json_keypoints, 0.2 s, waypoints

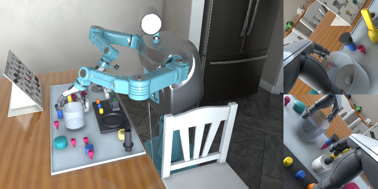R 499 -23 146, 4 -3 -100, 100 8 4, 88, tips 15 -5 124, 22 98 125, 4 99 125. L 643 93 126, 0 0 -100, -91 42 0, 96, tips 15 14 122, 22 -106 124, 3 -105 125. Base. Camera 728 1234 804, -33 -81 -49, -92 38 0
{"right": {"points": [493.9, -18.9, 266.1, 444.7, -27.3, 144.3, 552.6, -18.2, 148.3], "thumb": [14.8, -5.0, 124.1], "index": [21.6, 98.3, 125.3], "middle": [4.2, 98.6, 125.3]}, "left": {"points": [642.8, 92.8, 245.9, 590.5, 117.2, 125.7, 695.8, 68.6, 126.0], "thumb": [15.1, 13.9, 121.9], "index": [21.5, -106.0, 124.1], "middle": [3.4, -105.2, 125.4]}, "base": [0.0, 0.0, 0.000]}

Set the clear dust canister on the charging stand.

{"right": {"points": [533.2, -49.2, 278.6, 487.8, -60.7, 155.4, 594.5, -40.8, 162.3], "thumb": [14.9, -5.7, 124.1], "index": [21.5, 98.2, 125.3], "middle": [4.2, 98.6, 125.4]}, "left": {"points": [608.1, 103.0, 271.5, 560.4, 129.8, 151.5, 656.2, 76.5, 151.6], "thumb": [16.4, -33.9, 123.0], "index": [19.6, -69.9, 128.1], "middle": [4.6, -85.1, 126.5]}, "base": [-0.1, 0.0, 0.000]}
